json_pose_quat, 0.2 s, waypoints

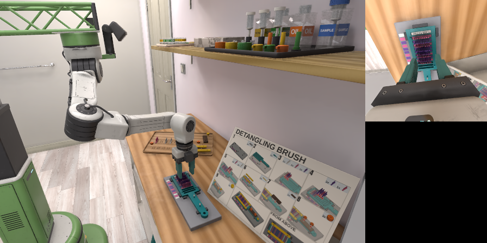R 651 -314 84, 0 -1 -100, 99 11 0, 46. Base. Camera 412 -997 620, 30 87 -38, 94 -34 -4
{"arm": {"position": [0.651, -0.314, 0.084], "rotation": [0.002, 0.666, 0.746, -0.002], "gripper": 0.046}, "base": [0.000, 0.000, 0.000]}

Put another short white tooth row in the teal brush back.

{"arm": {"position": [0.661, -0.258, 0.083], "rotation": [0.002, 0.615, 0.788, -0.002], "gripper": 0.050}}
